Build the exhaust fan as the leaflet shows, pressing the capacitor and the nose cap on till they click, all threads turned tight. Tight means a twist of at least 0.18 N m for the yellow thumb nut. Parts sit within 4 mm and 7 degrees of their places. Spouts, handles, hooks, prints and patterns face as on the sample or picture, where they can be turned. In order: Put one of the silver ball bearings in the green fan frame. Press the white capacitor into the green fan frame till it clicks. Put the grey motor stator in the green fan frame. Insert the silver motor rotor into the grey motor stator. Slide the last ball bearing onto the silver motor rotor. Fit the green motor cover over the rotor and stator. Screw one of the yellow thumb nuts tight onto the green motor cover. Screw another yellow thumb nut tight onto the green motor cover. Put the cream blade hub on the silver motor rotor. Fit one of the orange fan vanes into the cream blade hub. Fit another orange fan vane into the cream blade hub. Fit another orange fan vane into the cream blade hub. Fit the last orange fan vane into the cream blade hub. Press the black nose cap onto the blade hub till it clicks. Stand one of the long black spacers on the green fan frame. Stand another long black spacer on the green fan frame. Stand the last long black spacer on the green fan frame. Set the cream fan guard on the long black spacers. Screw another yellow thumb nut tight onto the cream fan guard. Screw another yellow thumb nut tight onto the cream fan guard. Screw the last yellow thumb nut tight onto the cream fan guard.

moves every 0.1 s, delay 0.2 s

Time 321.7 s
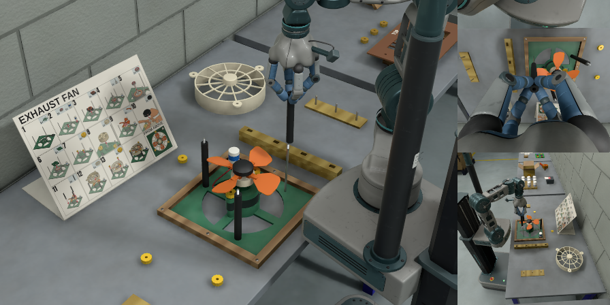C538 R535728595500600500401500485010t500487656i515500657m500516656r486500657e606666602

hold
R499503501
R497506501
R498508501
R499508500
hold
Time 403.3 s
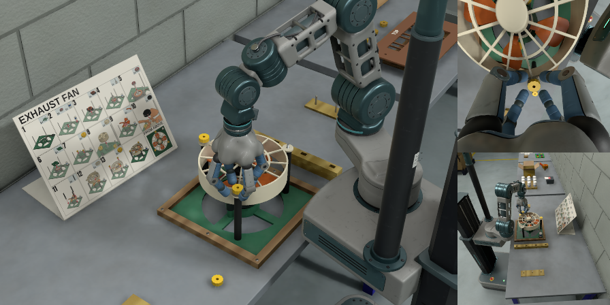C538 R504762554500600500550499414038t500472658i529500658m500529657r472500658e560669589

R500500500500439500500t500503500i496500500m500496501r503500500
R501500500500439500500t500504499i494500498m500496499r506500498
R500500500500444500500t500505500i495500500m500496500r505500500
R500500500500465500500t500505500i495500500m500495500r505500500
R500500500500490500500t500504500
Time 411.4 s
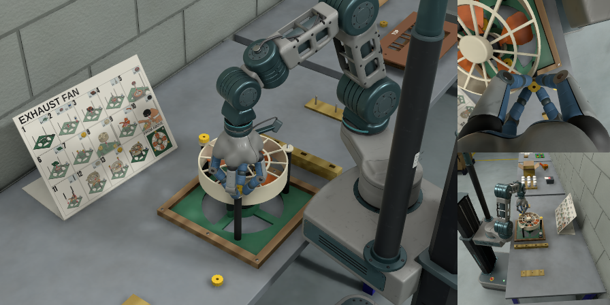C538 R504762554500600500453500412018t500482657i518500657m500519657r481500657e561670589

R499499500500557500500
R499499500500536500500
R499499500500514500500m501477487
Ri477500487m501477487
Rm501477487
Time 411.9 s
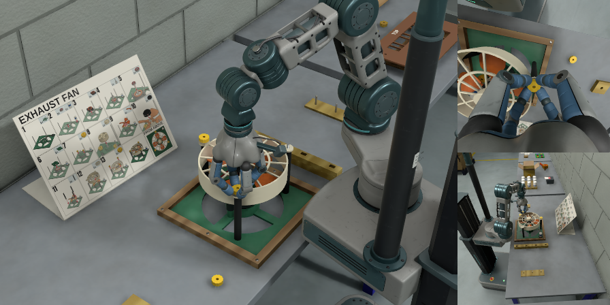C538 R504762553500600500405501468018t500482657i518500657m500519657r481500657e561670589

R499499500500505500500t500516491i473500484m502474485r526500485
R499499500500525501500t500517490i471500482m502472483r527500483
R499499500500543501500m502471483r528499483
R499499500499534500500m502471483
R499499500499515500500m502471482
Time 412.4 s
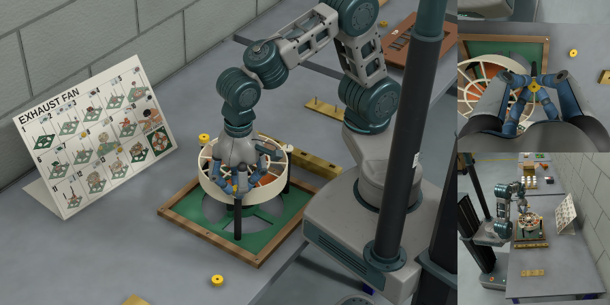C538 R504762553500600500400500491018t500482657i518500657m500519657r481500657e561670589

R499499501500504500500m502471482
Rm502471482
Rt500513494i478499488m502478488r522499488
Rt500505498i492500497m501492497r508500497
Rt500499500i501500500m500501500r499500500
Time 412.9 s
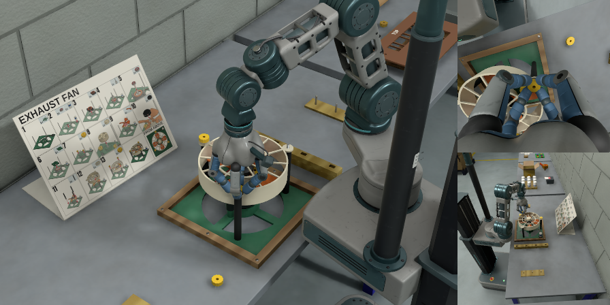C538 R504762553500600500401500512019t500482657i519500657m500520657r481500657e561671589

R499499500500500500500t500497500i503500500m500503500r497500500
Rt500495499i505500499m500505499r495500499
Rt500494500i506500499m500506500r494500500
Rt500495500m500504500r496500500
Ri503500500
Rt500499500i501500500
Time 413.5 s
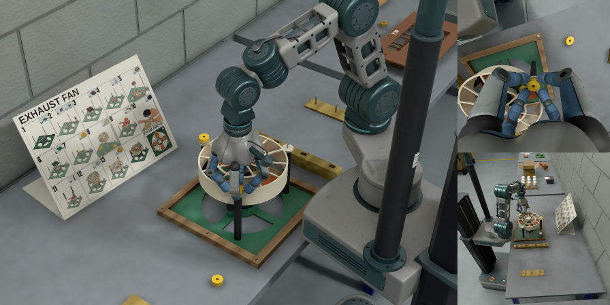C538 R504762553500600500401500512031t500475657i525500657m500525657r475500657e561670589

hold
R501501501
hold
R500500500
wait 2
R500492498t500498500i502500500m500502500r497500500
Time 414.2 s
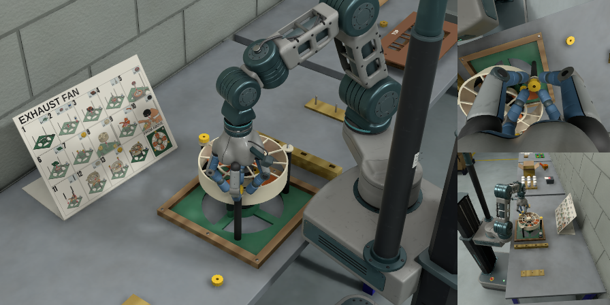C538 R504762553500600500401500512034t500473657i526500657m500526657r474500657e561670589

R498483494t500499500i501500500m500501500r499500500
R494480483
R490485471
R488499465e481509481
R488514466
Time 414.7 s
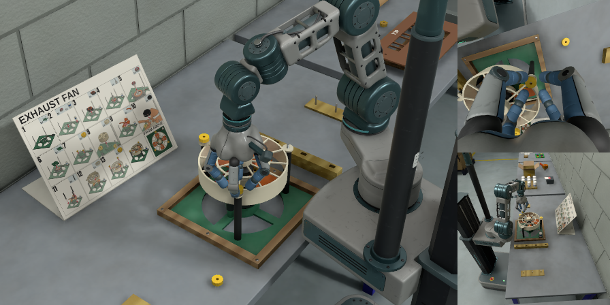C538 R502756549500600500401500512036t500472657i527500657m500527657r473500657e558670587

R490529470
R491540471
R492546473
R492547476
R492548478
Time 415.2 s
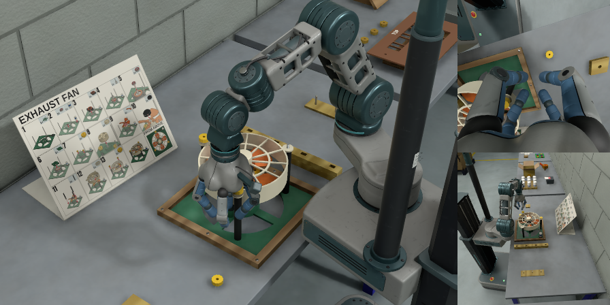C538 R497766533501600501401501512036t500472657i527500657m500527657r473500657e548676577

R493547479
R494540482
R496530487
R498517494
hold
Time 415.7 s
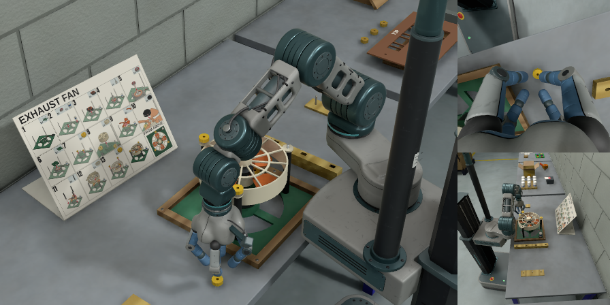C538 R493790521501600501401501512036t500472657i527500657m500527657r473500657e537687564

R500500500
hold
hold
R500506500
R500512501e498507498
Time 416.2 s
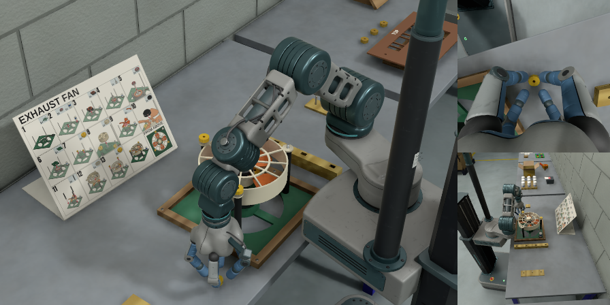C538 R493794519500600500401500512036t500472657i527500657m500527657r473500657e535689562

R500514501e499510498
R500510500e499507498
R501505500
R500502500
hold
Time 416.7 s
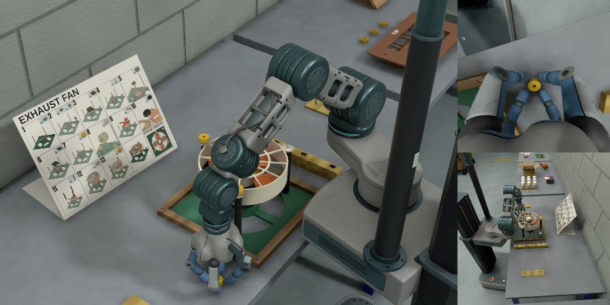C538 R493799520500600500401500512036t500472657i527500657m500527657r473500657e534692561

hold
Rt500505500i495500500m500495500r505500500
Rt500511500i489500500m500489500r511500500
Rt500511500i489500500m500489500r511500500
Rt500502500i496500499m500496499r504500499
Rt500504497i491500495m500491495r509500495
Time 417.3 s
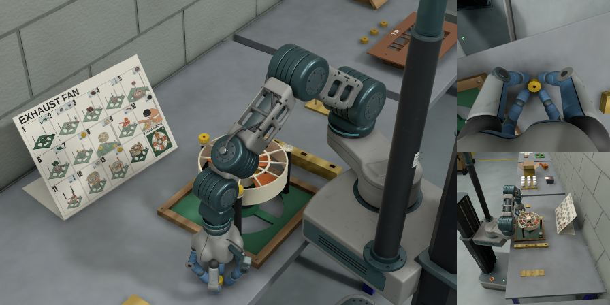C538 R493799520500600500401500512027t500477657i523500657m500523657r477500657e534692561

Rt500509494i484500491m500483491r516500491
Rt500512494i482500490m500482490r518500490
Rt500510495
hold
hold
